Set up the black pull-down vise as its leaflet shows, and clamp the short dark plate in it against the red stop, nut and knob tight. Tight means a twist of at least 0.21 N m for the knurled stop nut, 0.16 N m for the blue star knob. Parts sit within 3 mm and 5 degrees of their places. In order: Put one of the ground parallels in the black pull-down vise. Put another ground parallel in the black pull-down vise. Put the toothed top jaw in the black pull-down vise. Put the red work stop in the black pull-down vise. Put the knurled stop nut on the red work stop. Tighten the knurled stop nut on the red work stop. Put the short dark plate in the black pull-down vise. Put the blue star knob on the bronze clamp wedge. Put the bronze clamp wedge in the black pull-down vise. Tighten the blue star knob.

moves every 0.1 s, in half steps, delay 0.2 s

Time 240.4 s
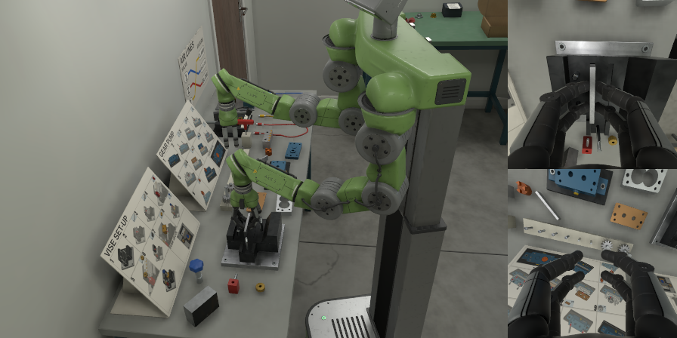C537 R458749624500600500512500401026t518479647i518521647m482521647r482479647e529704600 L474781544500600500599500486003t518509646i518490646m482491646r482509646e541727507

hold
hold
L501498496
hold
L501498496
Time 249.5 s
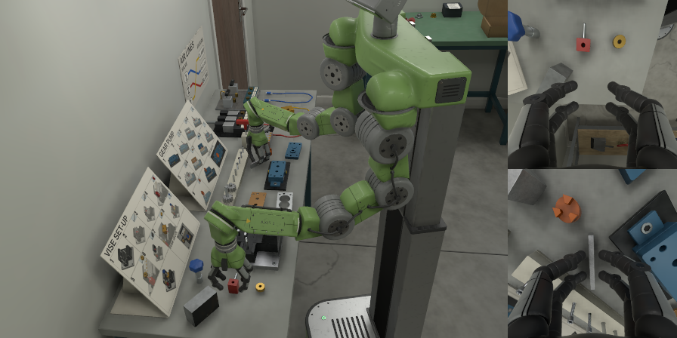C537 R481797662500600500565500424015t518485647i518516647m482516647r482484647e537724610 L466771470500600500599500486044t518530647i518470647m482470647r482530647e540725485

Rt500505500i500494500m500494500r500506500
Rt500505500i500494500m500494500r500506500
Rt500503499i500495498m500495498r500505498
Rt500508496i500488494m500488494r500512494
Rt500513493i500481490m500481490r500519490
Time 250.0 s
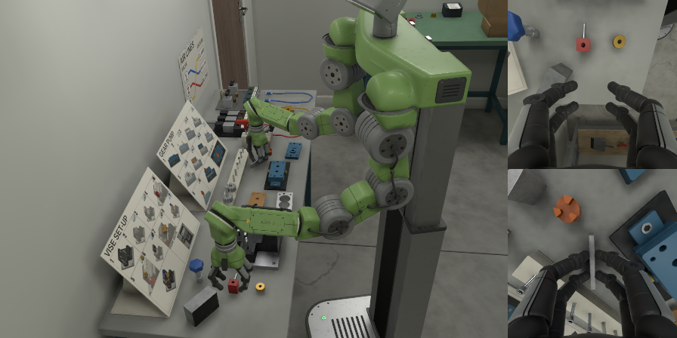C537 R481797662500600500565500424005t518490648i518510648m482510648r482490648e537724610 L466771470500600500599500486044t518530647i518470647m482470647r482530647e540725485

Ri500480489m500480489r500520489
R502492501t500513493i500481490
R502478501m500481490r500519490
R501456498
R502430494500498500500
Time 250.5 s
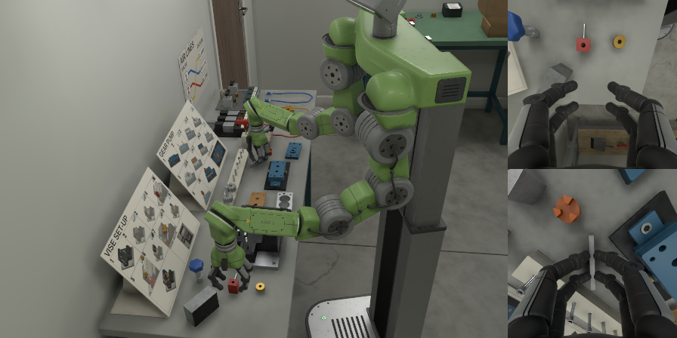C537 R481797662500600500565500424002t518491646i518509646m482509646r482491646e537724610 L466771470500600500599500486044t518530647i518470647m482470647r482530647e540725485

R496410484500496500500
R490400470500494500500
R482410447501492498500
R475430424499488498500
R467454407498484499500
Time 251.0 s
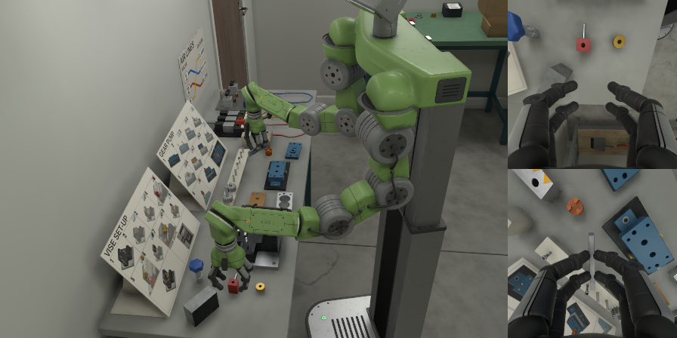C537 R479775656500600501568501426002t518491646i518509646m482509646r482491646e538717606 L466771470500600500599500486044t518530647i518470647m482470647r482530647e540725485

R464476397498482499500
R462490395498482499500
R463498393498482499500
R462498395500482500500
R465500394498482499500
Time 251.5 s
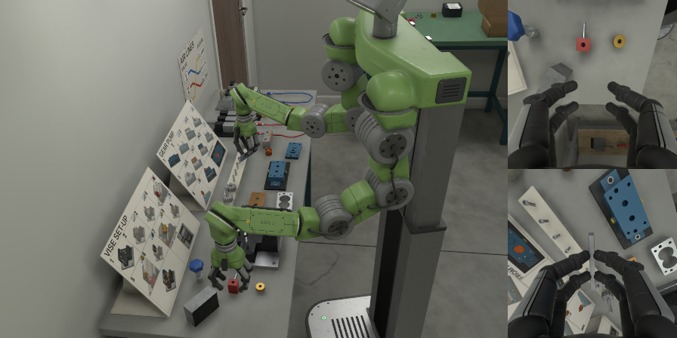C537 R471769634500600501577500436002t518491646i518509646m482509646r482491646e539716600 L466771470500600500599500486044t518530647i518470647m482470647r482530647e540725485

R463498393498480501500
R462498395498480501500e483496480
R464498396498482501500e477492481
R462498395498482499500
R464498396500482500500
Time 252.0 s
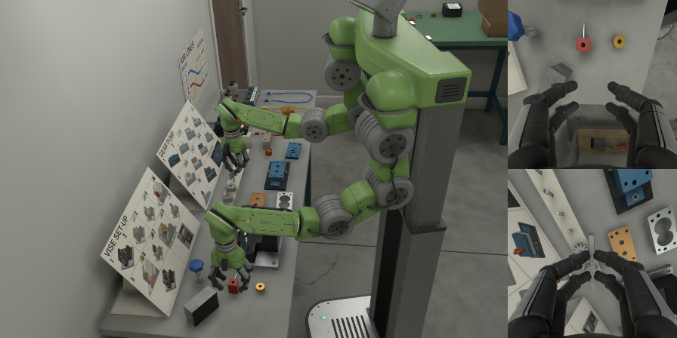C537 R461769606500600501587500450002t518491646i518509646m482509646r482491646e537716594 L466771470500600500599500486044t518530647i518470647m482470647r482530647e540725485

R462496395499482502500
R467498394498482501500
R471498393498480501500
R482498392499480502500
R495498392499482502500
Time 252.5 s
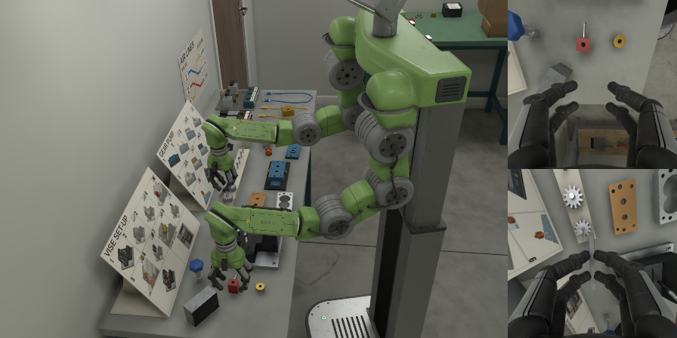C537 R451769576501600501594499466002t518491646i518509646m482509646r482491646e527715585 L466771470500600500599500486044t518530647i518470647m482470647r482530647e540724485

R516496396498482501500
R541496404498482501500
R569498420498486501500
R590500443498490499500
R599504461498492499500
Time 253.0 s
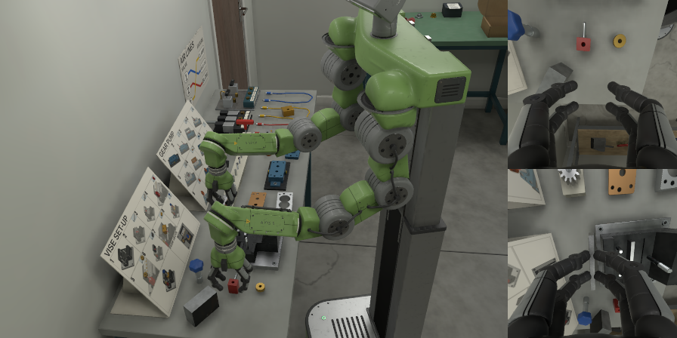C537 R455769552500600501598500480002t518491646i518509646m482509646r482491646e527715579 L466771469500600500599500486044t518530647i518470647m482470647r482530647e540724485

R596512470
R584524477501496498500
R567540484501496498500e545514516
R543546490
R522542496
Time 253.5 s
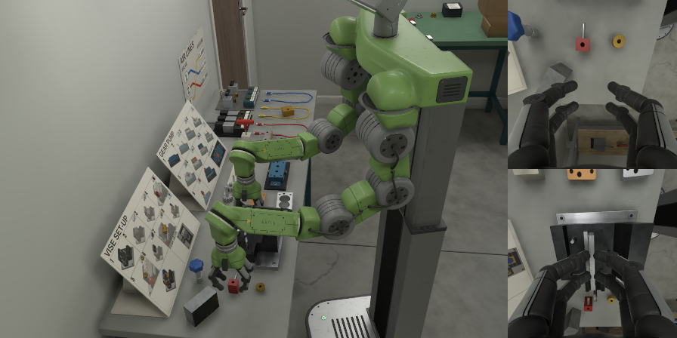C537 R478773543500600501599501486002t518491646i518509646m482509646r482491646e543720581 L466771470500600500599500486044t518530647i518470647m482470647r482530647e540724485

R507526498
R502510501 L502498501
hold
hold
R504498501
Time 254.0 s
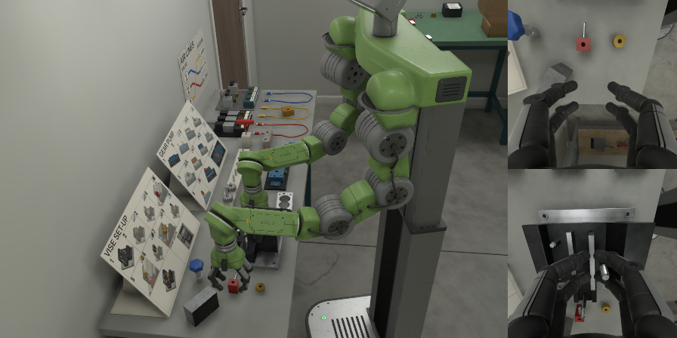C537 R482780542500600500599500487002t518491646i518509646m482509646r482491646e547723582 L466771470500600500599500486044t518530647i518470647m482470647r482530647e540724485

hold
hold
R501500502
hold
hold
hold
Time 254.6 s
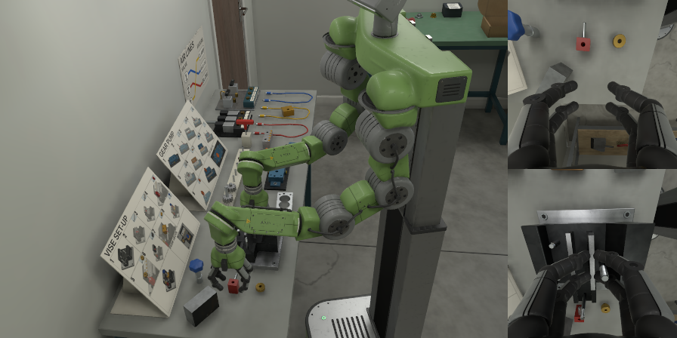C537 R482780542500600500599500486002t518491646i518509646m482509646r482491646e548723583 L466771469500600500599500486044t518530647i518470647m482470647r482530647e540724485

hold
hold
hold
R499498504
R496498505500502500500
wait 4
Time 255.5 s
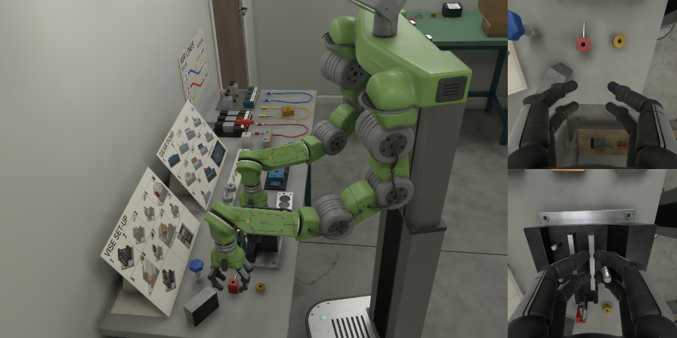C537 R481780543500600500599500486002t518491646i518509646m482509646r482491646e547723583 L466771469500600500599500486044t518530647i518470647m482470647r482530647e540724485

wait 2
Rt500510496i500485493m500485493r500516493
R500502500t500508496i500488494m500488494r500513494
R500504500t500507497i500489495m500490495r500511495
R502504501t500506497i500491496m500491496r500510496
R502502501i500492496r500509496
R502504501t500505498i500492497m500492497r500508497
Ri500493497
R502502501m500493497r500507497
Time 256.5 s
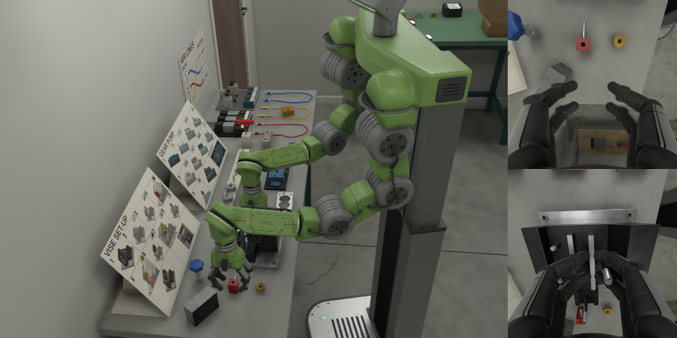C537 R481782543500600500599500486004t518490646i518510646m482510646r482490647e547723582 L466771469500600500599500486044t518530647i518470647m482470647r482530647e540724485

R502502501
R502504501
hold
R502502501i500493497
Rt500504498
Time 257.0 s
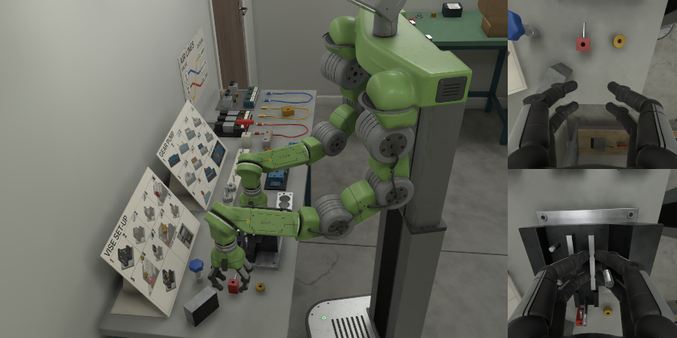C537 R481783543500600500599500486004t518490646i518510646m482510646r482490647e547724582 L466771469500600500599500486044t518530647i518470647m482470647r482530647e540724485

Rr500507497
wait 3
Ri500494498m500494498
hold
hold
Rt500499500i500501500m500501500r500500501
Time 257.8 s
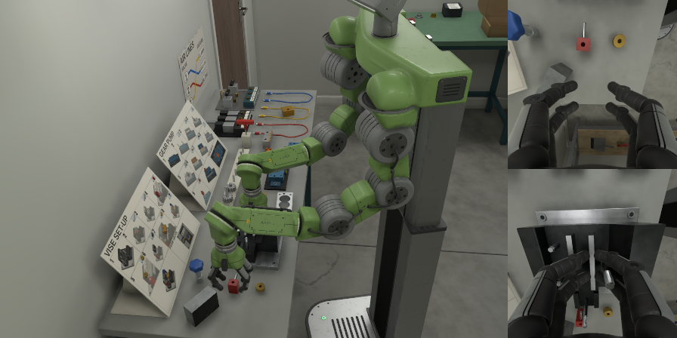C537 R481783542500600500599500486004t518490646i518510647m482510646r482490647e547724582 L466771469500600500599500486044t518530647i518470647m482470647r482530647e540724485

Rt500499500r500500501
Rt500501500i500502500m500501500r500501500
Rt500501500m500502500r500501499
Ri500502500
hold
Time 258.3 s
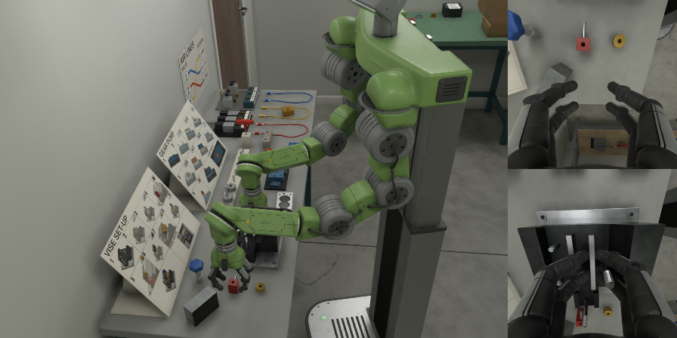C537 R481783542500600500599500486007t518489646i518512647m482512647r482489648e547724582 L466771470500600500599500486044t518530647i518470647m482470647r482530647e540724485

Rm500502500
Ri500502500
hold
Rm500502500
Ri500502500
hold
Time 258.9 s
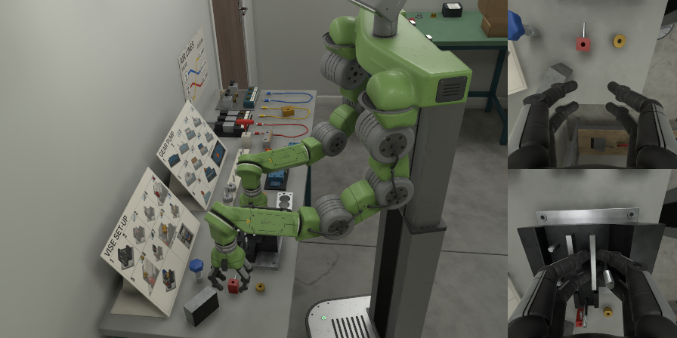C537 R481783542500600500599500486010t518489646i518515647m482516647r482490647e547724582 L466771469500600500599500486044t518530647i518470647m482470647r482530647e540724485

hold
R502496501i500502500
R502492501
R504482501
R501470502
R487448509
R468434518m500501500
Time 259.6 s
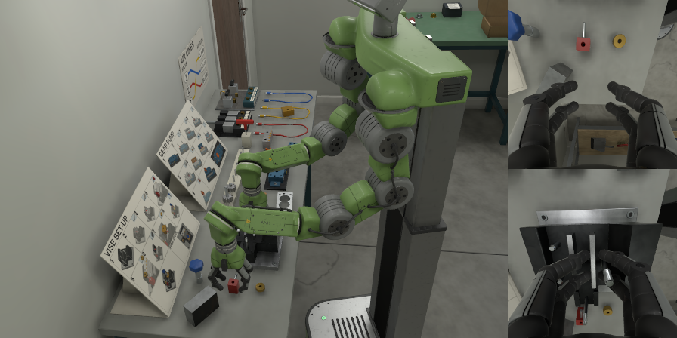C537 R481781543500600500599500486012t518489646i518518647m482516647r482490647e547723582 L466771469500600500599500486044t518530647i518470647m482470647r482530647e540724485

R440444532
R416464544500500500500
R404482551m500501500
R406490558
R418496572
